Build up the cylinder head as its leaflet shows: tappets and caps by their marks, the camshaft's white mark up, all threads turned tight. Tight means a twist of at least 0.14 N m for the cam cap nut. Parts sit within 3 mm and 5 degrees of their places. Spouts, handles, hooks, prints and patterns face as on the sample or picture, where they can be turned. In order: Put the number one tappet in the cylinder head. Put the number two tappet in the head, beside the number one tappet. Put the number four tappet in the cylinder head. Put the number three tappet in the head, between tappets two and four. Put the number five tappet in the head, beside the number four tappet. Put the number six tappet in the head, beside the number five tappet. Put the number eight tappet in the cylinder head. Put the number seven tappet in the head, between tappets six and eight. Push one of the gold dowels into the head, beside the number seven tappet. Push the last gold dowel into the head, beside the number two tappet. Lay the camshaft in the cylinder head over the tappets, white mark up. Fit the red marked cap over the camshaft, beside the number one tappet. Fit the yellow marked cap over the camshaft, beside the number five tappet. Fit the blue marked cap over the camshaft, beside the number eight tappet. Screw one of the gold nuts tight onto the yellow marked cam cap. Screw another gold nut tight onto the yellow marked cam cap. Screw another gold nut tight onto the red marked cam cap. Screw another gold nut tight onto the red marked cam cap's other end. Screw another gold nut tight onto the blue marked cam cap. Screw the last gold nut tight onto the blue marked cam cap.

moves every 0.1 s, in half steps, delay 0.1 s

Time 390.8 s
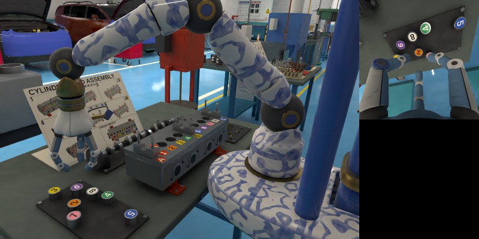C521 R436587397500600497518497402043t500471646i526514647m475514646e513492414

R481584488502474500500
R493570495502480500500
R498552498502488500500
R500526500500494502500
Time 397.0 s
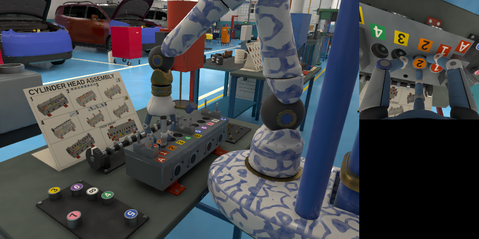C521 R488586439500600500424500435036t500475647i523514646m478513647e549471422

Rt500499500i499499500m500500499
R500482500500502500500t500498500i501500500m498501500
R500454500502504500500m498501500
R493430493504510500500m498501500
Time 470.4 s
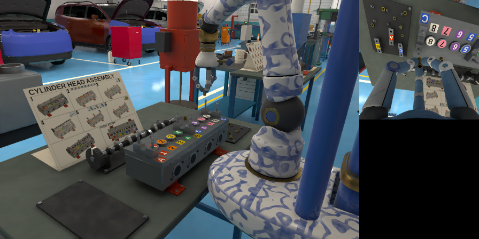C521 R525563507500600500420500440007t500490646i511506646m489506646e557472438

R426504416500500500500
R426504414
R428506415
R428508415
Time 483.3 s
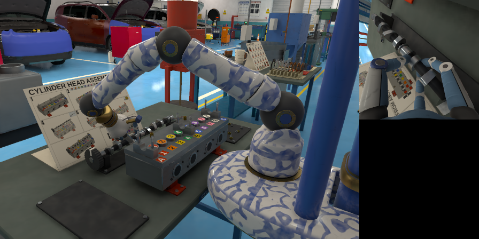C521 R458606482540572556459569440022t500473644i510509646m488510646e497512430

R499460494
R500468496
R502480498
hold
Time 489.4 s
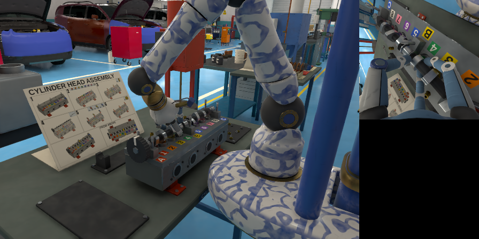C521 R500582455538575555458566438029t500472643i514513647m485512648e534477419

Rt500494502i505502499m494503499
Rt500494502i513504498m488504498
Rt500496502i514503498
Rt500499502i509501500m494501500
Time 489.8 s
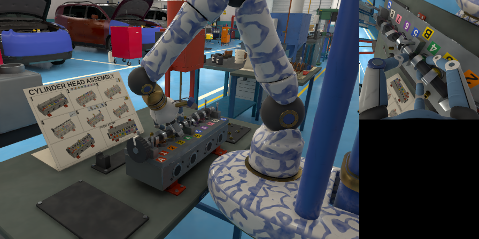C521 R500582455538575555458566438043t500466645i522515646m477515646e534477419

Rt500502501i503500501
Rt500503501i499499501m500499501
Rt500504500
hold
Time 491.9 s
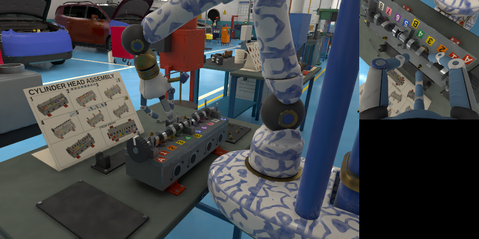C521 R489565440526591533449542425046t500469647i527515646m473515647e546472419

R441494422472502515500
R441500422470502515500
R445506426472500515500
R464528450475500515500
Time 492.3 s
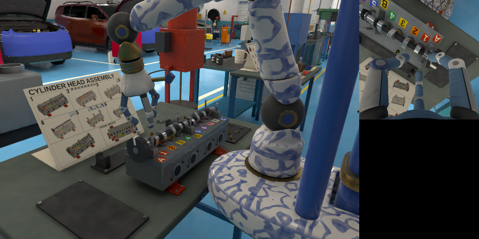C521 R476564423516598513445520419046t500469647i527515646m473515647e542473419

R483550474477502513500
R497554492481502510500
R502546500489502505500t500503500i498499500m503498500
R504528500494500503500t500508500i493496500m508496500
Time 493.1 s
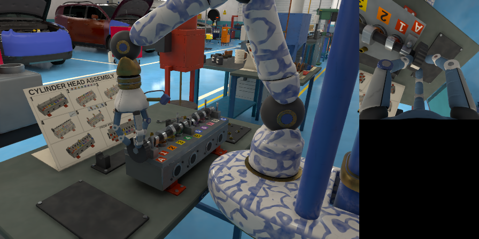C521 R471575416506600495443500418026t500478647i518511647m483510647e539474421

Rt500512493i487492492m513492491
Rt500516492i483490490m517490490
Ri489492493m512491493
R500498500502500504500t500518492i493491496m507490496
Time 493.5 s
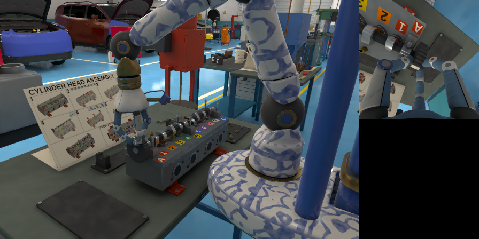C521 R471576416506600495443500418014t500479646i509508642m492508642e539474421

R504498498505500509500t500519491i496491496m505490496
R506498495508500513500m504490496
R506498495510500515500t500518492i496490496m504489496
R506500497512500515500
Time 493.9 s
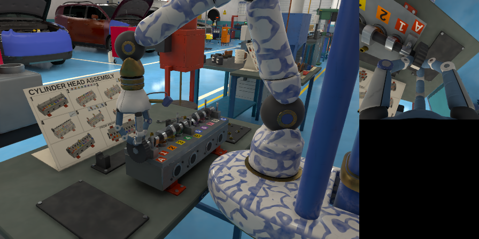C521 R471576415501600498443499418012t500479646i507508642m494508642e543473420

R508500497509500513500i497489496m504488495
R506500497507500511500
hold
Rt500518491i498488496m503487495
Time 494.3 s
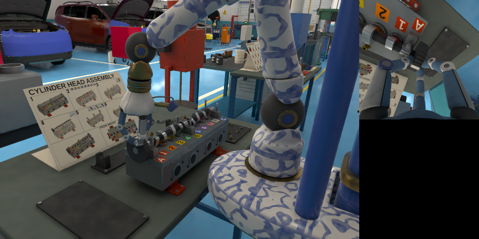C521 R472576415491599506443499418012t500479646i508507642m493507642e548471418

hold
Rm502487496
R500498500t500510496i498495498m502495498
Rt500501500i499500500m501500500
R500496500t500499500i501500500m499500500
Rt500499500i502500500m498500500
Rt500499500i502500500m498500500
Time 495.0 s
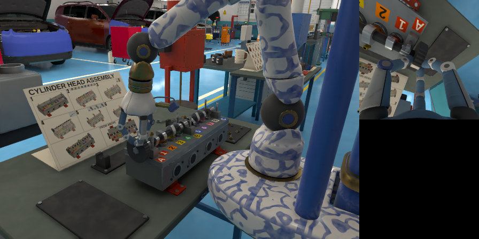C521 R472575415490599506443499418015t500477647i508508643m493508643e549471418

Rt500498499i503501500m497501500
Rt500491499i513506502m486506502
Ri517507503m482507503
Rt500495500i513505503m486505503
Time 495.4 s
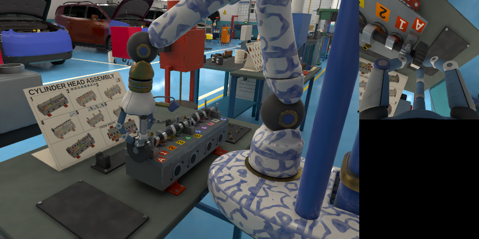C521 R472575415490599506443499418030t500471646i516512644m485511644e549471418

R500496500500502500500t500500501
R502472498500506500500t500496500i508504501m492504501
R508448501500512498500t500490500i511506501m489506501
R521446526500522498500t500485500i515508501m485508501
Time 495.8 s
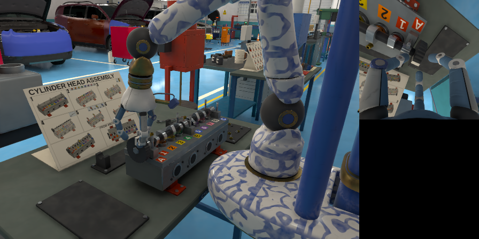C521 R473571415491599506440499420050t500466646i528517646m472516646e550471418

R534460557500530498500t500483500i516509500m484509500
R545478580500536498500t500482500i517509500m483509500
R552490589502538498500
R555498593502536498500
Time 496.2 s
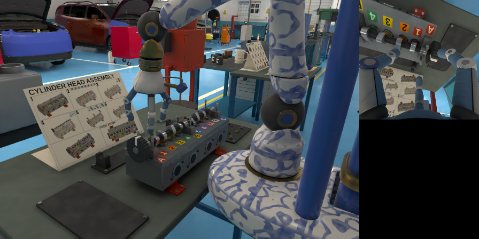C521 R480564427493599508424500435093t500445647i547527647m453527647e559469419

R555500593502536498500
R555502595502536498500
R555502595504536498500
R555502595504536500500
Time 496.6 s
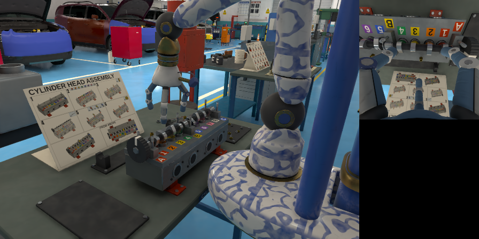C521 R492564447497599510409501458102t500441647i551529647m449529647e566468420

R555502595504536500500
R553502593504536500500
R553502593506538497500
R555502595506538499500
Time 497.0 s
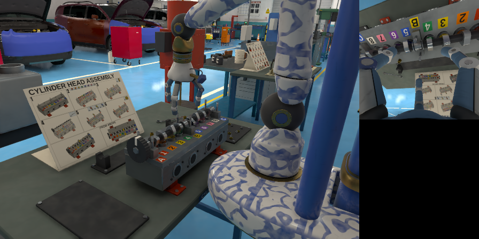C521 R504564468499599512401501483102t500441647i551529647m449529647e568468421

R555504595506536499500
R555504595506536499500
R553504595506536499500
R553502595506536501500
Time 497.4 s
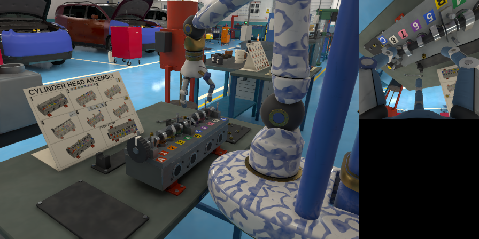C521 R515565488503599515401502511102t500441647i551529647m449529647e565469424

R555502595506536501500
R553504595506536501500
R553508595508536501500
R553512595508536501500e458516543
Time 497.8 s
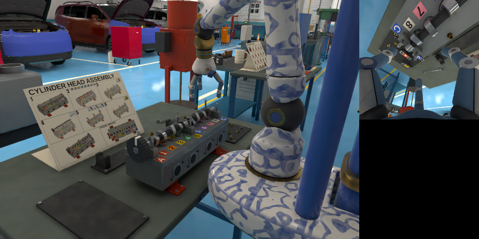C521 R527566508506598517407500537102t500441647i551529647m449529647e560470431

R553516593508536501500
R550524591508536501500
R550534587508536501500
R545548584508536503500
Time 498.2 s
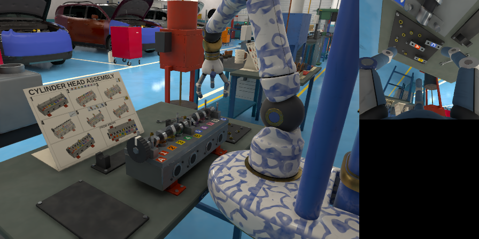C521 R539570528510598519420497560102t500441647i551529647m449529647e551474441

R539562576510536503500
R531580561510536503500
R523592542510534503500
R510592521510530503500
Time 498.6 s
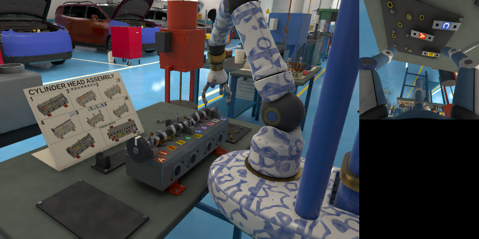C521 R547585542514597521439491579102t500441647i551529647m449529647e543482456

R501584506508528503500
R496568500506520503500
R498552500504514502500
R500528498
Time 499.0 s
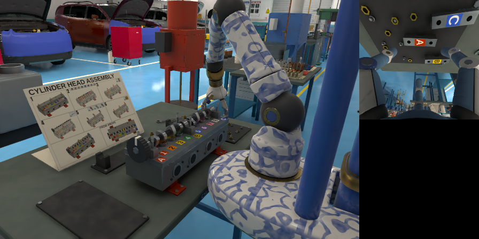C521 R548601544516596523454486588102t500441647i551529647m449529647e537490464

hold
hold
hold
R498516502
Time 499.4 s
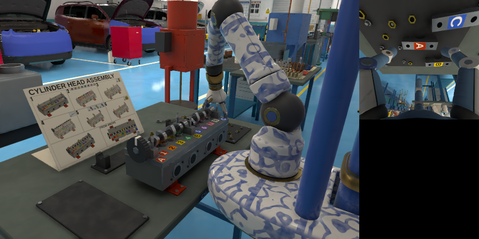C521 R548603544517596524456486589102t500441647i551529647m449529647e536492465

R498532504
R498536502
R500530500502500502500t500505500i498499500m502499500
R500518500t500510500i493496500m507496500
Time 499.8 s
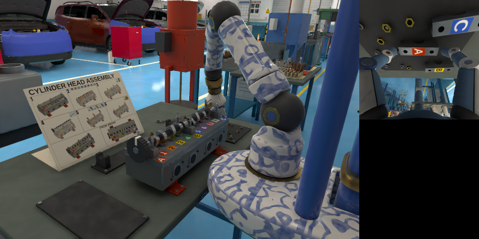C521 R548609544517596523456486589102t500441647i551529647m449529647e535495468

R500508500t500513500i490494500m510495500
Rt500497500i490494500m510495500
Rt500497500i497498500m501500500
Rt500502500i493494500m504498500
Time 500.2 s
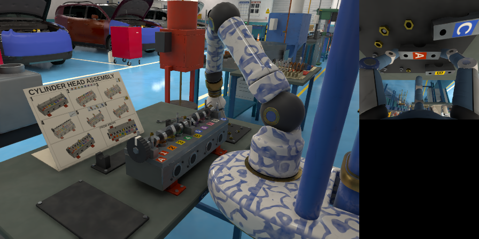C521 R548611544516596524456485589088t500445647i545527647m459524647e535495469

Rt500512500i491493499m509495499
R500494500t500513499i490491498m511494498
R500472500t500516498i486488497m512493497
R500442500t500516498i486485497m508495498
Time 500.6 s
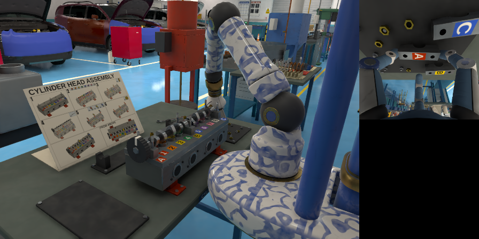C521 R548610544516596524456485589079t500448647i543528647m467519646e535495469

R502416498t500514498
R500400498i488482498
R495392492
R490394483
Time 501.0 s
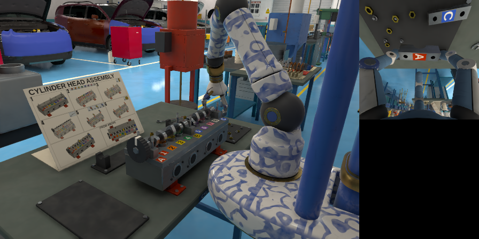C521 R548592544516596525456485588073t500449646i542529647m473516644e538488461

R482400468i488481497
R475408454
R465420439
R458432426
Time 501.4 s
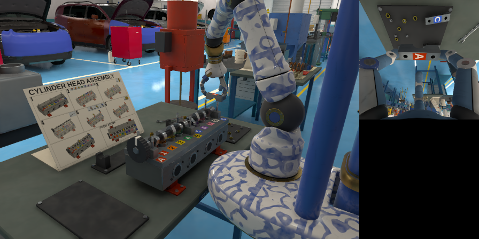C521 R543571536516596525456484588074t500448646i543528647m473515644e543479449

R453448419
R448460411
R448472409i488481497
R445480405
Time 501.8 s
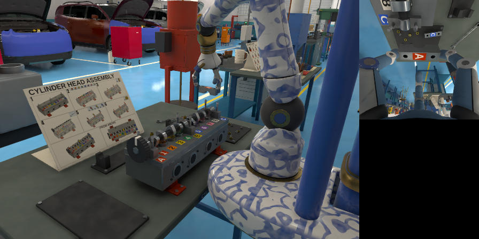C521 R533560519516596525456484588074t500448646i543528647m473515644e551472434

R443488406
R441494404
R443498406
R443498406
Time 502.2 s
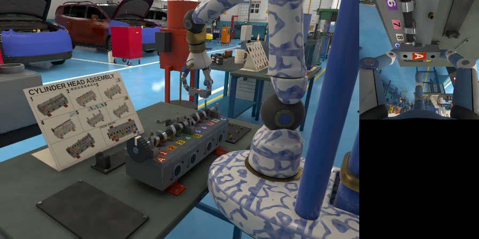C521 R521558499516596525456485588074t500448646i544527647m473515644e561469426

R443498404
R443498404
R443500402
R443500404
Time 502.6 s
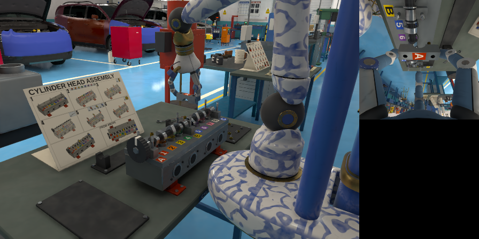C521 R510558479516596525456485588074t500448646i544527647m473515644e565469423

R441500404t499514499i489482497
R443500402
R443500402
R443500404
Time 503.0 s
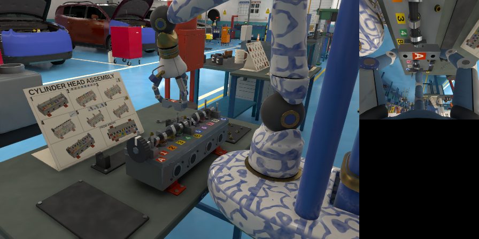C521 R498557458517596524456485588074t500448646i545526647m473515644e562469421

R443504406
R443506408
R450506413e457508475
R457510424e461510472
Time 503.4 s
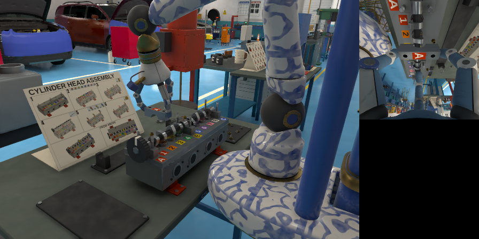C521 R486558438517596524456485589074t500448646i545526647m473515644e554470418

R470516447
R483522470
R492514487
R498504496
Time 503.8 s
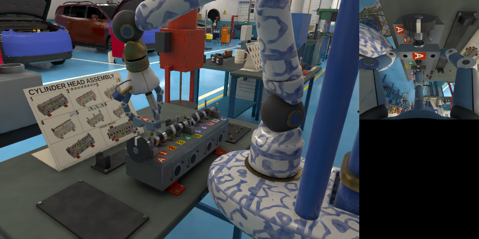C521 R480562428517596524456486589074t500448646i545526647m473515644e547472413

hold
hold
R500502500498502502500
R500506498
R500510498496502502500
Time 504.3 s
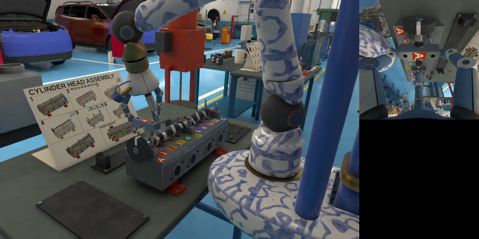C521 R480562428516596523456486589074t500448646i545526647m473515644e546472413

R500510498
R500510498
R500510498
R500512500
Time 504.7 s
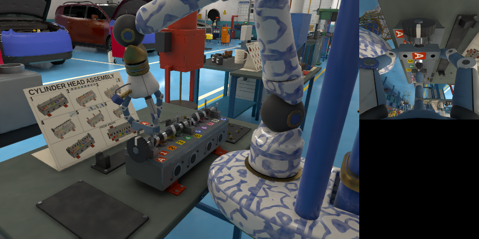C521 R480565427516596522457487590074t500448646i545526647m473515644e546472413

R502512502
R502510500
R500510500
R500510500
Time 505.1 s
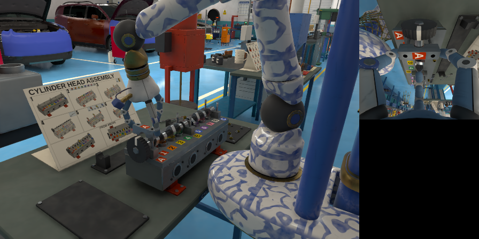C521 R480567427516596522457487590074t500448646i545526647m473515644e545473413

R500510500
R500510500
R500512500
R500512500
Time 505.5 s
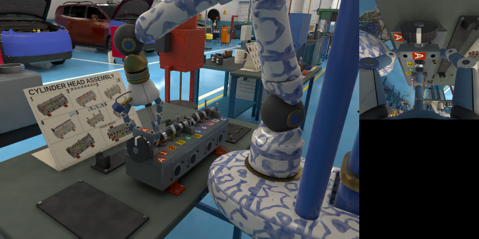C521 R480570427516596522457487589074t500448646i545526647m473515644e544473413

R500510500
R500510500
R500510500
R500510500
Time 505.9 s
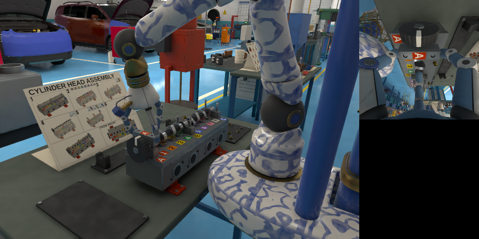C521 R480572427516596522457487589074t500448646i545526647m473515644e543473412

R500510500
R500510500
R500508500
R500504500
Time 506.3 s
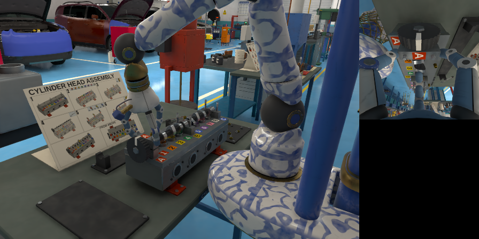C521 R480575427516596522457487589074t500448646i545526647m473515644e542474412

hold
hold
R502498502t499508499i492492499
R502496504t500501500i499499500
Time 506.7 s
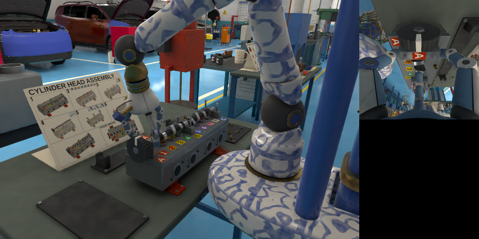C521 R480575427516596522457487589075t500448646i545526647m473515644e541474412

Rt500499500i501500500m499500500
Rt500498500i501500500m498501500
Rt500498500i501500500m497502500
Rt500498500i502501500m497502500
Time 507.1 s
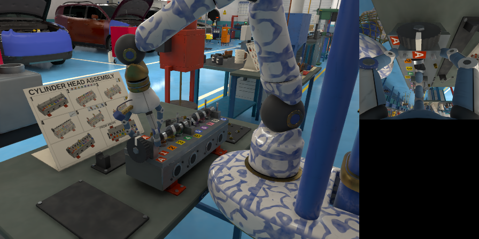C521 R480575428516596522457487589079t500446646i547528647m472516644e542474412

Rt500493500i507504500m489507501
Rt500492500i507504500m482511502
Rt500496500i504502500m481511502
Rt500501500i500499500
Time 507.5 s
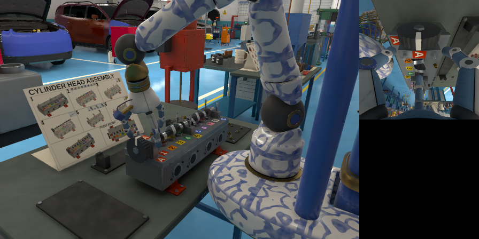C521 R480575428516596522457487590099t500438646i553531647m459524646e542474412

R500496500t500503500i498498500
R500472500i498499500
R505448508
R521452540
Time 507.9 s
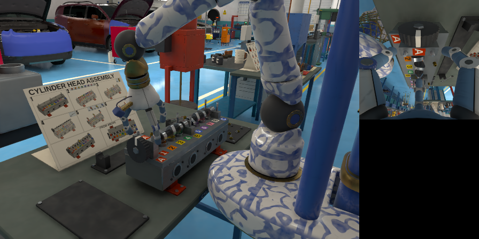C521 R480571428515596522457487589102t500441646i552530647m450529646e543473413

R534470575500498500500
R543486594
R547492599
R549496601502498498500
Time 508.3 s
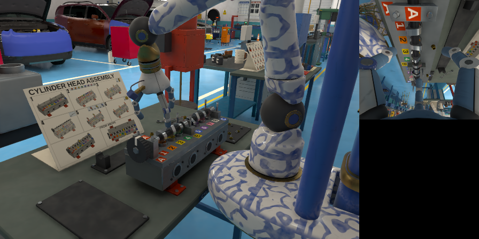C521 R488565444515597521456487589102t500441646i552530647m450529646e551471417

R547496601
R547498599502498500500
R547498599
R547498599502498500500
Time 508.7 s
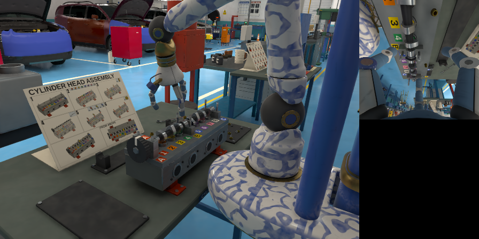C521 R498565465515596522455487588102t500441646i552530647m450529646e556470421

R545498600
R547498599502498498500
R547500599
R547500601502498500500
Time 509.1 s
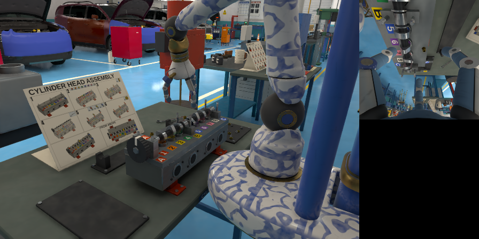C521 R508564487515596522454487588102t500441646i552530647m450529646e556470424

R545498600
R545498600502498500500
R545498600
R545498602502498500500
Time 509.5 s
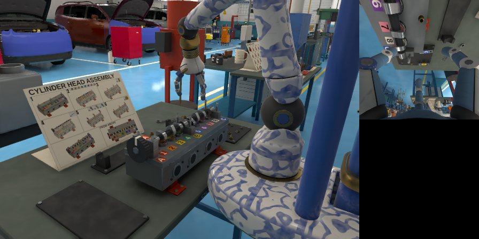C521 R518564508514596523453487587102t500441646i552530647m450529646e551471430

R547500601
R547502601502498500500
R545504600
R545510600502498500500
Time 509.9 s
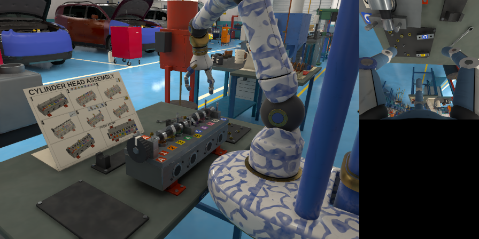C521 R528564530514596523452487587102t500441646i552530647m450529646e544476441

R545516600
R543526596504498500500
R542536592
R538550586502498500500
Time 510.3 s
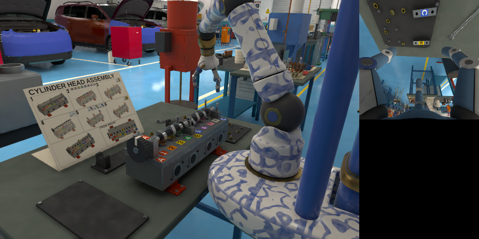C521 R538569551514596524451486586102t500441646i552530647m450529646e540484456

R535566579
R524584558502498500500e490554559
R514596539
R504596520502498500500
